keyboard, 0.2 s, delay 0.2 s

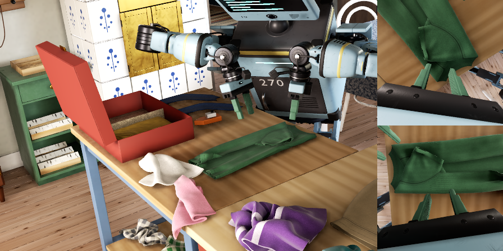R 117 691 1752, 21 95 -22, -74 0 -68, 42. L 276 695 1715, -17 99 4, 29 1 96, 42. Base. Camera 791, -4 38 93, 99 11 0

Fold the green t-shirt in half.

R> d10 r1 w13 q7 j1 L> d1 r1 w5 i1 e3 j1
